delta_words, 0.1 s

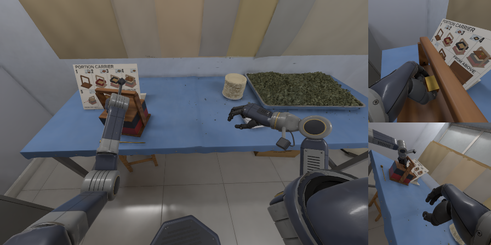R 211 397 372, -39 85 36, -62 -53 58, 26, tips 15 27 124, 23 67 125, 6 67 125, -10 40 66, -22 39 60. L -356 478 574, 8 77 63, 99 2 -16, 20, tips 15 -23 124, 14 -71 125, 6 -45 63, -10 -43 56, -22 -41 51. Base. Head -12 47. Camera 1382, 0 73 68, 100 0 0

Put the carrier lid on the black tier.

R right 0 tipaway 0 open 1t500499500i500500500m500500500r500500500l500500500 L near 1 tipaway 0 close 15t501489498i502511498m500500500r500500500l501501501 B500500500
